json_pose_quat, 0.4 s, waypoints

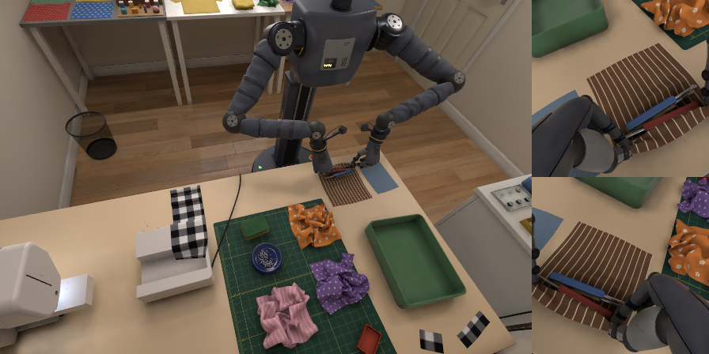R 379 -63 794, -30 32 -90, 95 1 -31, 0, tips 15 37 125, 17 50 125, 7 45 63, -10 43 56, -22 42 51. L 383 82 793, -33 -30 -90, -94 6 32, 0, tips 15 -39 125, 16 -52 126, 7 -45 63, -10 -43 56, -22 -42 52. Base. Camera 954 -574 1677, -54 23 -81, 28 96 8
{"right": {"position": [0.379, -0.063, 0.794], "rotation": [0.223, -0.704, -0.674, -0.002], "gripper": 0.000, "thumb": [0.015, 0.037, 0.125], "index": [0.017, 0.050, 0.125], "middle": [0.007, 0.045, 0.063], "ring": [-0.010, 0.043, 0.056], "little": [-0.022, 0.042, 0.051]}, "left": {"position": [0.383, 0.082, 0.793], "rotation": [0.226, 0.685, -0.693, -0.009], "gripper": 0.000, "thumb": [0.015, -0.039, 0.125], "index": [0.016, -0.052, 0.126], "middle": [0.007, -0.045, 0.063], "ring": [-0.010, -0.043, 0.056], "little": [-0.022, -0.042, 0.052]}, "base": [0.000, 0.000, 0.000]}

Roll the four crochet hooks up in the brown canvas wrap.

{"right": {"position": [0.398, -0.064, 0.794], "rotation": [0.273, -0.703, -0.655, 0.051], "thumb": [0.017, 0.054, 0.119], "index": [0.020, 0.035, 0.119], "little": [-0.021, 0.042, 0.051]}, "left": {"position": [0.401, 0.080, 0.795], "rotation": [0.275, 0.683, -0.674, -0.059], "thumb": [0.016, -0.049, 0.122], "index": [0.018, -0.041, 0.122], "ring": [-0.010, -0.042, 0.056], "little": [-0.021, -0.040, 0.052]}, "base": [0.000, 0.000, 0.001]}
